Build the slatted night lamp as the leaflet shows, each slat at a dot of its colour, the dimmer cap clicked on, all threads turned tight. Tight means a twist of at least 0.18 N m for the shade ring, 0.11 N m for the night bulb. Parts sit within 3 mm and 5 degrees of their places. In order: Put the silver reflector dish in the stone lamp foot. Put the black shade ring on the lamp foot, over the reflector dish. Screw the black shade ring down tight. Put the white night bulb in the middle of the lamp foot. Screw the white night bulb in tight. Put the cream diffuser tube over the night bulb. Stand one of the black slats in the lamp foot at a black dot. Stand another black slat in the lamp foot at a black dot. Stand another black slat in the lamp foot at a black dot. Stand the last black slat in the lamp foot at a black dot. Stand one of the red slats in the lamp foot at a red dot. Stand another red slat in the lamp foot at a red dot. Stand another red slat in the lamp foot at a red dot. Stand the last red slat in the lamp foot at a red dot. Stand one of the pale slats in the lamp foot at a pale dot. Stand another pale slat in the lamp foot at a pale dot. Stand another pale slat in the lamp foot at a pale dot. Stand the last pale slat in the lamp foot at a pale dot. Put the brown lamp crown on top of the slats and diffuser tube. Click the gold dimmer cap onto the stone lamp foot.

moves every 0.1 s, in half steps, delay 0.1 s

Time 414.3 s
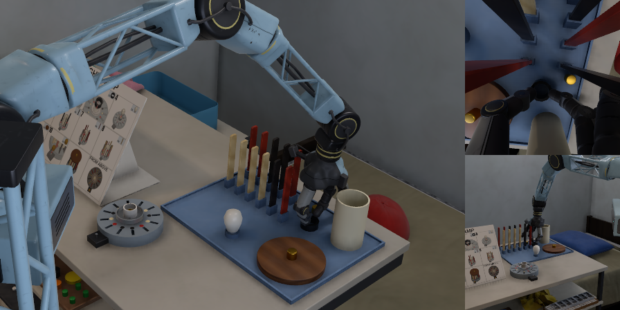C530 R562753616492599508568500573022t500476676i530613667m500522678r470613667e492609566

R500438500i500494504r500493504
R498416498i500493504r500493504
R500396500i500497502r500497502
R498386500i500498501r500496502
R492390501i500497501r500496502
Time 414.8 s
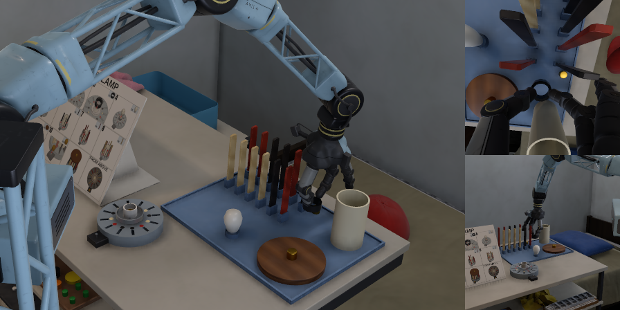C530 R562735616492599509569499573022t500476676i530604672m500522678r470604672e489595564

R484402500i500498501r500497501e469430493
R470422499500498502500i500497501r500497501e464438496
R456438499i500496502r500496502
R442458498498496502500
R430474497i500496502r500495502
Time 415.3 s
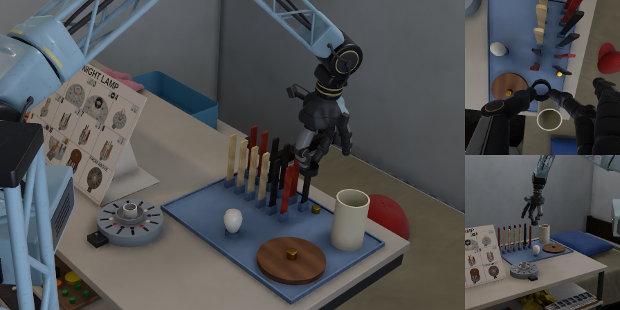C530 R556712616492599509568499573022t500476676i530601674m500522678r470600674e481576562

R416492495498494500500
R400504495500492500500
R386514494500490500500i500498501
R380518493498490502500
R376520493498488502500
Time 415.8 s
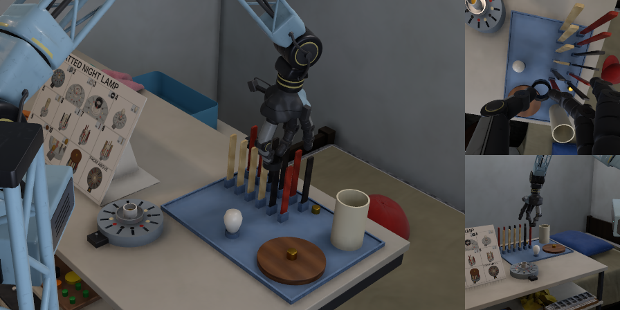C530 R529711614491599508563499578022t500476676i530597676m500522678r470595676e465560562

R376520493498488502500e443470508
R376520493500488500500e443472510
R376522493500488500500
R376522493498490502500
R376524493498490502500
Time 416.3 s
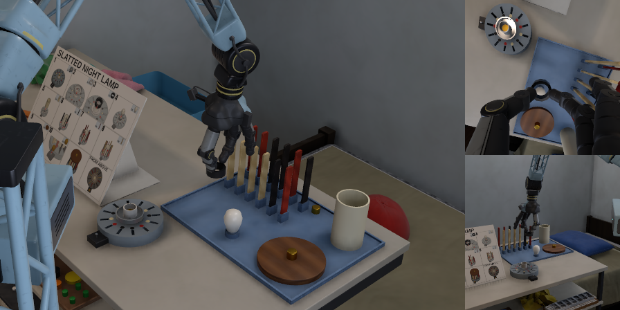C530 R499716613491599507555499584022t500476676i530596676m500522678r470595676e454554564

R378528495500490500500
R378532493500490500500
R384536492498490502500
R394542495500492502500
R414546495
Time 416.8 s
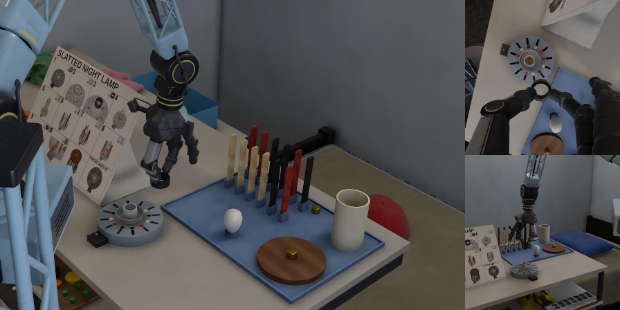C530 R466724611490599505547500588022t500476676i530596676m500522678r470595676e441552567

R436548495500496500500e483528524
R462548496e493534523
R482544500e508534519
R496528500e513522511
hold
